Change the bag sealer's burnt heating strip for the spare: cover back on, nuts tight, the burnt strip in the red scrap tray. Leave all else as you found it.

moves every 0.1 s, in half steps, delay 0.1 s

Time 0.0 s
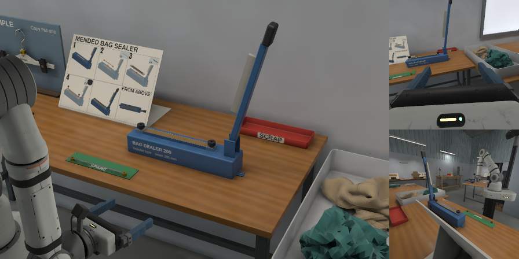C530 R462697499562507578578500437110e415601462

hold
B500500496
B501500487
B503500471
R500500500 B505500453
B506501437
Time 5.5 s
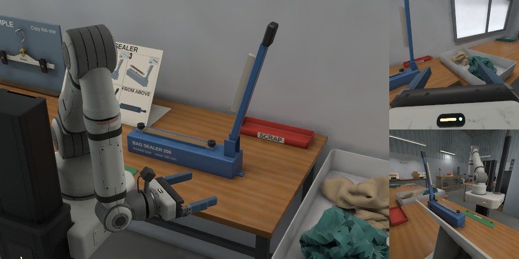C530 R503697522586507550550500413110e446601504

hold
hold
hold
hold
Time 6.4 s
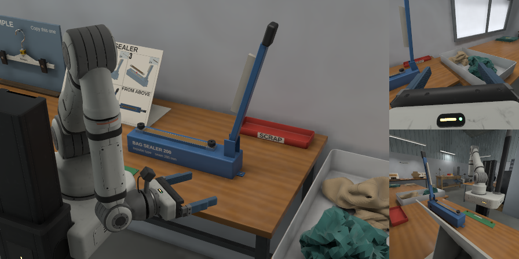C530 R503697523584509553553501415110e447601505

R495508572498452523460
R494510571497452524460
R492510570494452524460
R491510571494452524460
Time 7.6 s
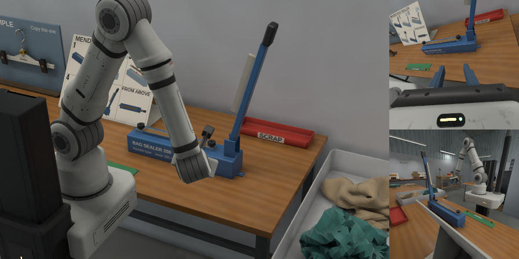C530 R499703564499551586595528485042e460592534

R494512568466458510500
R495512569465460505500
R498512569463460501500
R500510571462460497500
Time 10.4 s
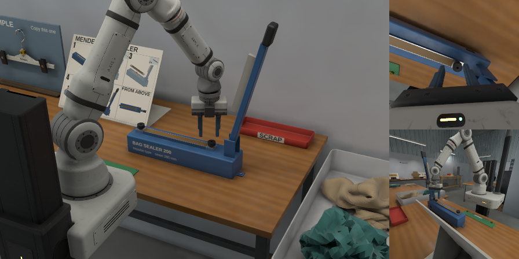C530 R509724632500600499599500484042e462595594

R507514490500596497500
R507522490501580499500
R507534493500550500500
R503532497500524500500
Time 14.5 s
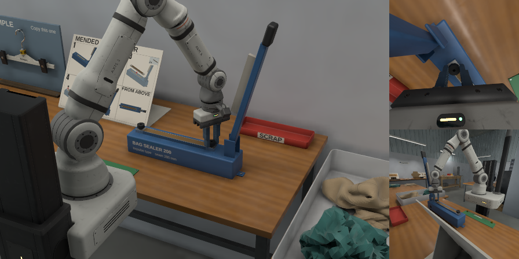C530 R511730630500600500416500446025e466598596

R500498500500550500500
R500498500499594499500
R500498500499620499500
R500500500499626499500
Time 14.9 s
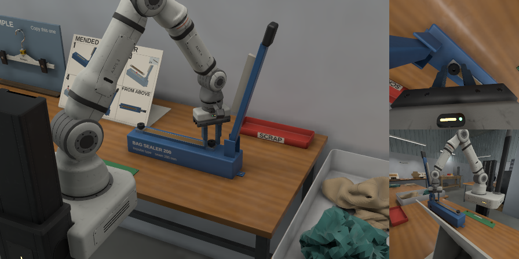C530 R511730630500600500401500486033e466598596

R501500499499628499500
R500500500499630499500
R500500500500630500500
R500500500501628499500
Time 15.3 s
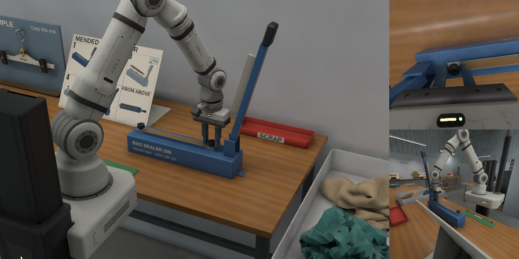C530 R511730630500600499427501568033e466598596

R500500500500628497500
R500498500499628499500
R500498500499628499500
R500500500499628499500
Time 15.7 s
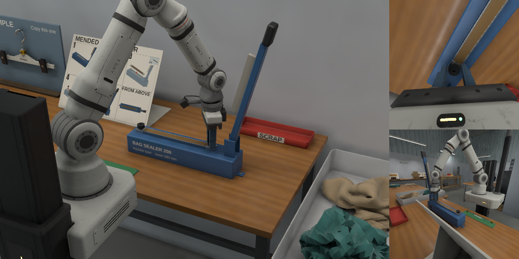C530 R511730630500600500507500600033e466598596

R500500500499628499500
R500500500499628499500
R500500500500628497500
R500500500500628497500
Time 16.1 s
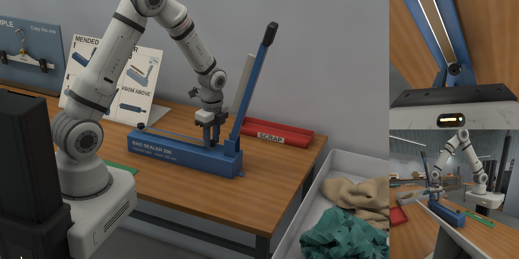C530 R511730630500600499582501557033e466598596

R500498500500628497500
R500498500500628500500
R500500500499628499500
R500500500499622499500
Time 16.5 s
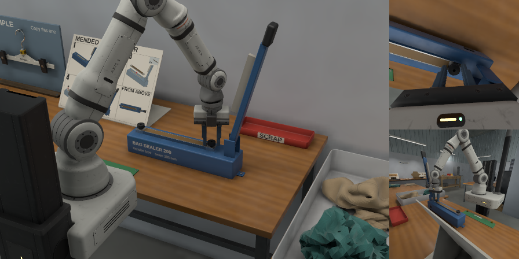C530 R511730630500600500596500473033e466598596

R500500500499580499500
hold
hold
R500500500501500499500
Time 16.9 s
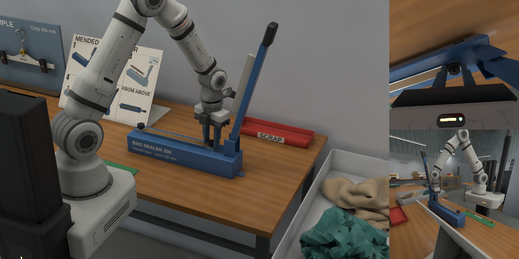C530 R511730630500600499574500432033e466598596

hold
hold
hold
R500500500500500500484
hold
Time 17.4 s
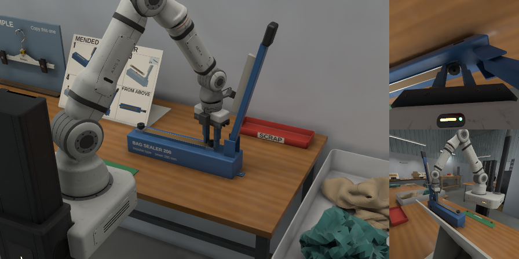C530 R511730630500600500574500432033e466598596

hold
hold
hold
hold
R500500500499474501500
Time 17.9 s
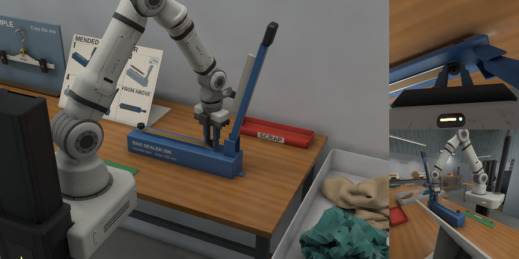C530 R511730630500600500574500432026e466598595

R500500500500426503500
R500500500500388503500
R500500500501374501500
R500500500503372503500
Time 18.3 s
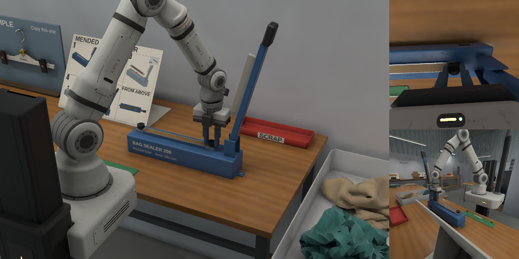C530 R511730630501600499598499480026e466598596

R500500500502372504500
R500500500500372503500
R500500500500372503500
R500500500500370503500
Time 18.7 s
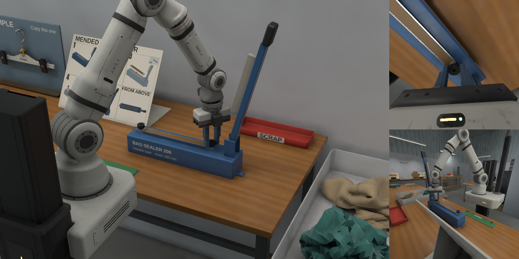C530 R511730630501600500577499563026e466598595

R499500499500370503500
R499500499500372503500
R499500499500372503500
R499500499500372503500
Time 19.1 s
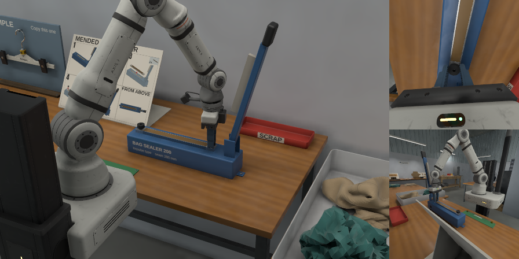C530 R511730630500600500499500600026e466598595

R499500499500372503500
R499500499500372503500
R499500499500372503500
R499500499500370503500
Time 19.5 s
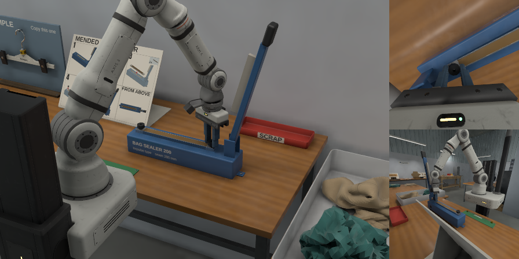C530 R511730630500600500422500562026e466598596

R499500499500370503500
R499500499502372504500
R499500499502372504500
R499500499500398503500
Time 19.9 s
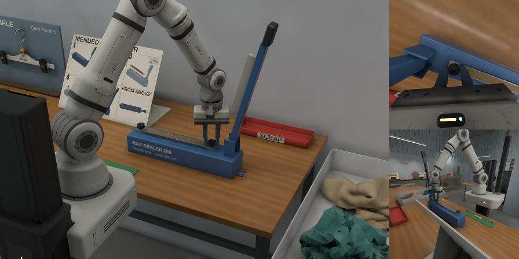C530 R511730630500600500402500478026e466598595

R500500500500446503500
hold
R500500500499498501500
hold
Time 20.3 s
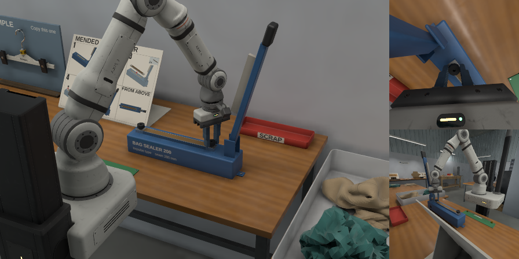C530 R511730630500600500416500446026e466598595

hold
R500500500500502500510
R500500500500510500507
R500500500499550501500
R500500500499594499500
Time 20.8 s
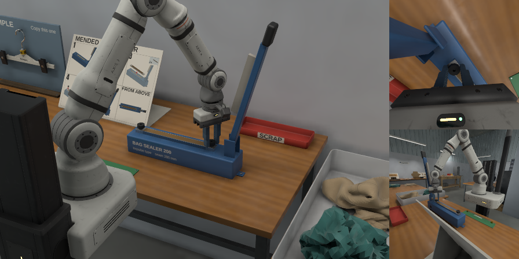C530 R511730630500600500410500457033e466598595

R500500500499622499500
R500500500499628499500
R500500500499628499500
R500500500499628499500
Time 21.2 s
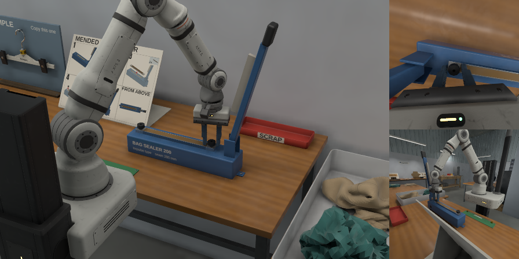C530 R511730630500600499408500540033e466598596

R500498500499628499500
R500498500499628499500
R500500500499628499500
R500500500500628497500
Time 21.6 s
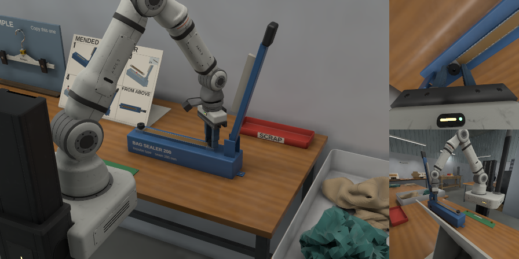C530 R511730630500600499474501596033e466598596

R500500500500628497500
R500498500499628499500
R500500500499628499500
R500500500499628499500
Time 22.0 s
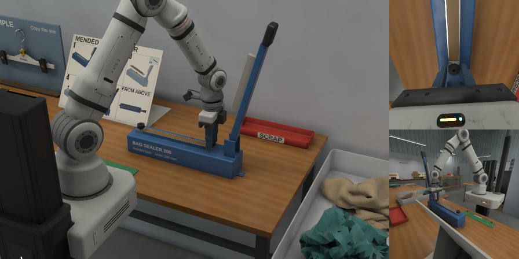C530 R511730630500600499558501581033e466598596

R499500499500628497500
R500498500500628497500
R500500500499628499500
R500500500499630499500
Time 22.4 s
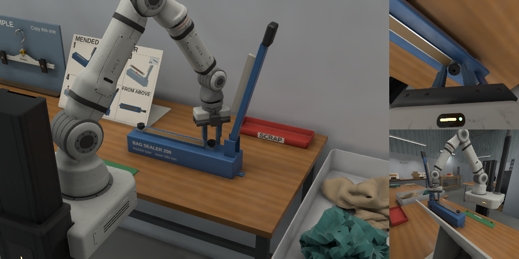C530 R511730630500600499600500506033e466598596

R500500500499630499500
R500498500500620497500
R500500500501578499500
R500500500500532500500
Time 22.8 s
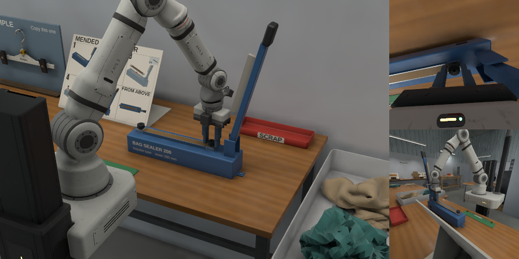C530 R511730630500600500575500434033e466598595

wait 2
R500500500500500500500
hold
R500500500500500500484
hold
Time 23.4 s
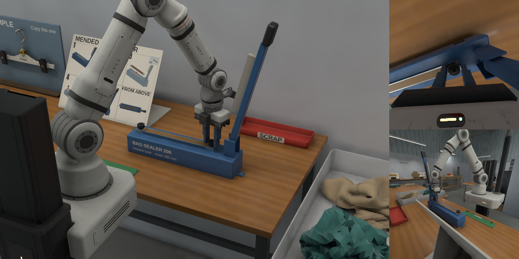C530 R511730630500600500573500432033e466598596

hold
hold
hold
hold
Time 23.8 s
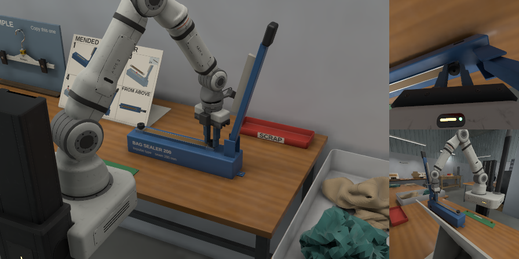C530 R511730630500600500574500432025e466598596

R500500500500474500500
R499498499500426500500
R499498499501388501500
R499498499501374501500
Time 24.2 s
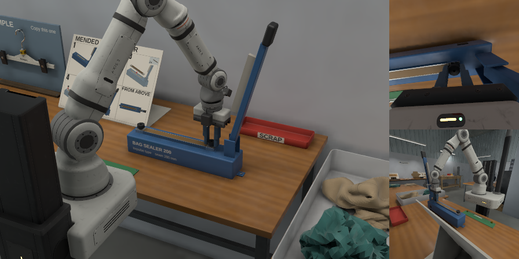C530 R511730630500600499595500469025e466598596

R499498499501372501500
R499498499501372501500
R500498500500372503500
R500498500500372503500
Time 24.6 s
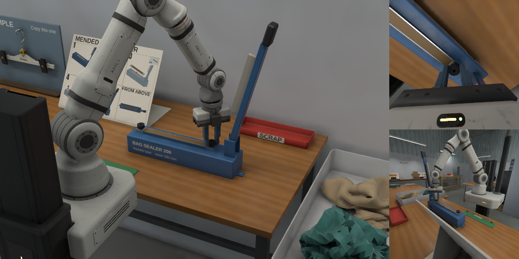C530 R511730630501600500584499554025e466598596

R500498500500372503500
R500498500500372503500
R500498500500370503500
R500498500500370503500
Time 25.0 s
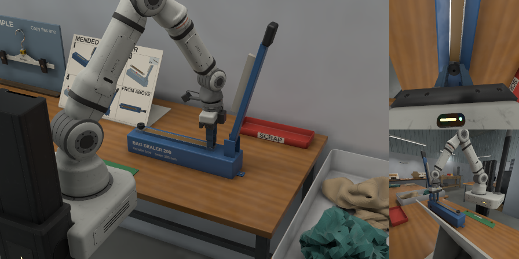C530 R511730630501600500511500599025e466598595

R500498500500372503500
R500498500500372503500
R500498500500372500500
R500498500501372501500
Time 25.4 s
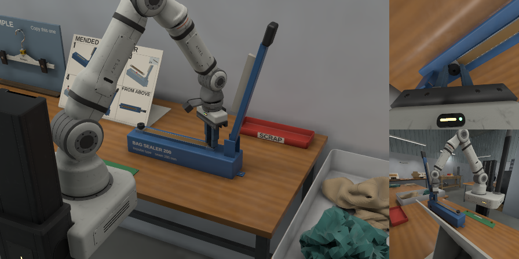C530 R511730630500600500429500571025e466598595

R500498500501372501500
R500498500501370501500
R500498500501370501500
R500498500501372501500
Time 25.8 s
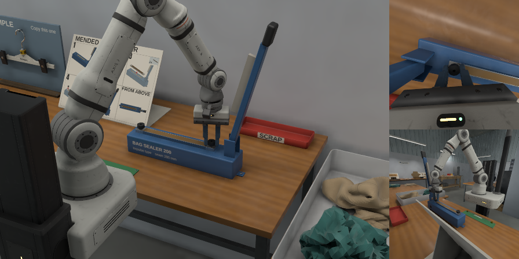C530 R511730630500600500401500489025e466598595

R500498500500400503500
R500498500500446503500
hold
hold
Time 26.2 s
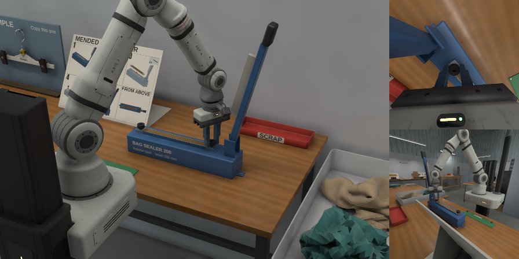C530 R511730630500600500416500446025e466598595

R500498500500500500500
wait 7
R500496500500502500510
R500496500500510500508
R500496500500550500500
R500498500500594500500
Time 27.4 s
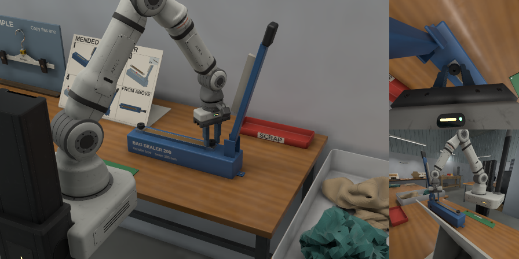C530 R511730630500600500410500457033e466598595

R500500500500620500500
R500500500499626499500
R499500499499628499500
R500500500499630499500
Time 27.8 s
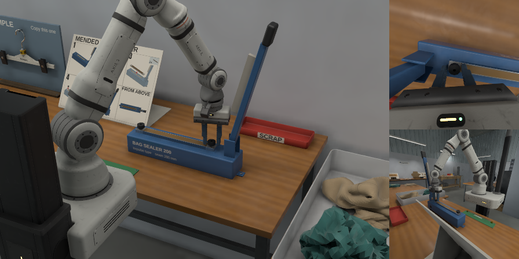C530 R511730630500600500408500540033e466598595

R500500500500630500500
R500500500499628499500
R499500499499628499500
R500500500499628499500
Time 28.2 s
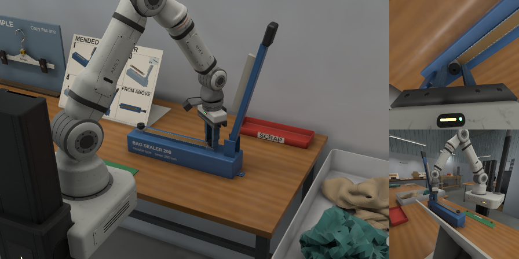C530 R511730630500600499463501593033e466598595

R500500500500628497500
R500500500500628497500
R500498500500628500500
R500498500500628500500
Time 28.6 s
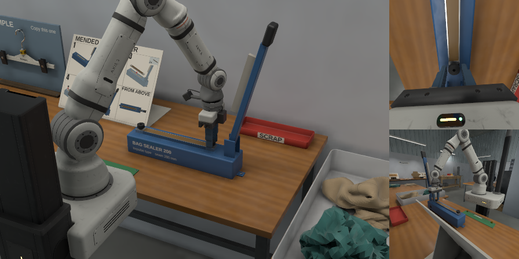C530 R511730630500600500549500587033e466598595

R500500500499628499500
R500500500499628499500
R500500500499628499500
R500500500500628497500
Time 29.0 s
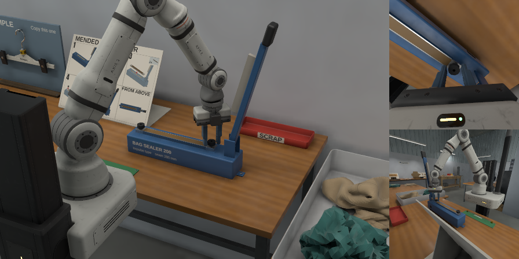C530 R511730630500600500600500505033e466598595

R500500500500628497500
R500498500499620499500
R500500500500580500500
R500500500500534500500
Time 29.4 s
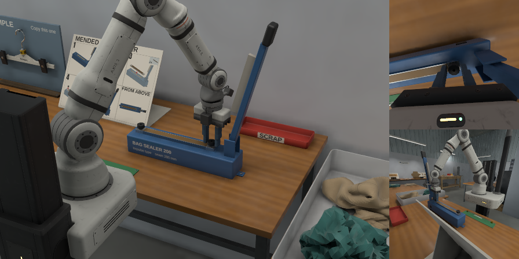C530 R511730630500600500575500434033e466598595

hold
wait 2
R500500500500500500484
hold
hold
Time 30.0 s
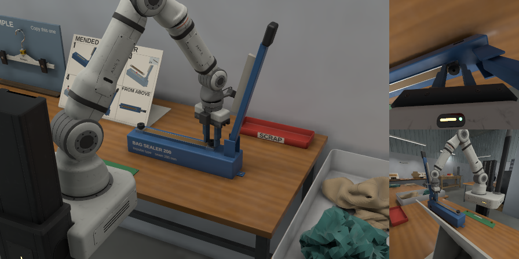C530 R511730630500600500573500432033e466598595

hold
hold
hold
R500500500500472500500
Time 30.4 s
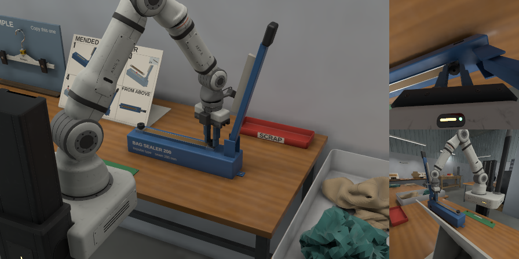C530 R511730630500600500573500432025e466598595

R500500500500426500490
R500500500500388500500
R500500500501374501500
R500500500501372501500
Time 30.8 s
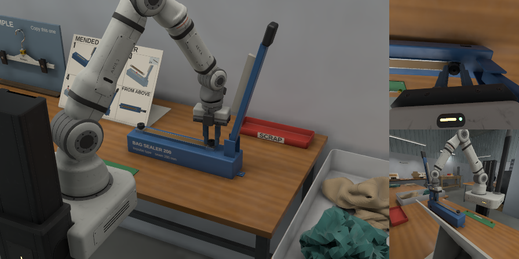C530 R511730630500600500600500490025e466598595

R500500500501372501500
R501500499500372503500
R501500499500370503500
R501500499500370503500
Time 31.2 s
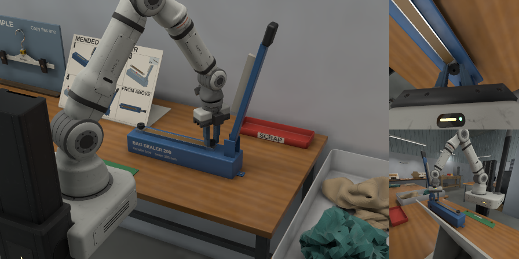C530 R511730630500600500570500572025e466598595

R501500499500372500500
R501500499500372500500
R501500499501372501500
R501500499500372503500
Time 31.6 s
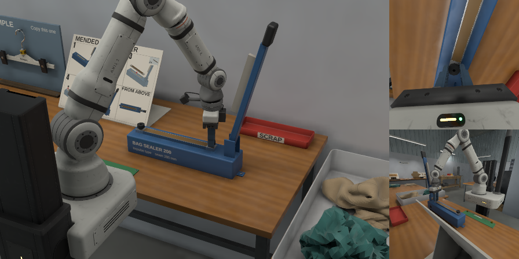C530 R511730630500600500488500599025e466598595

R500500500500372503500
R500500500500372500500
R500500500501372501500
R500500500501370501500
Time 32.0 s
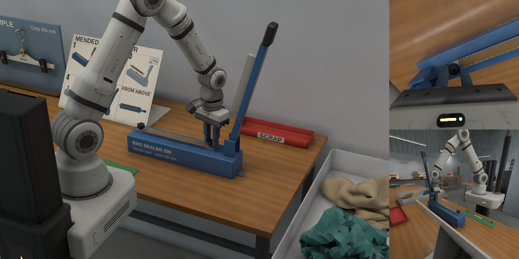C530 R511730630500600500422501562024e466598595

R500500500501370501500
R500500500500372503500
R500500500500372503500
R500500500500398503500
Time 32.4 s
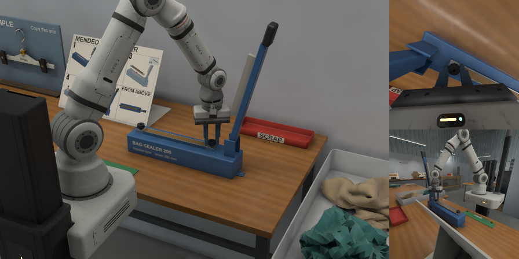C530 R511730630500600500405500467024e466598595

R500500500500446500500
R500500500500484500500
hold
hold
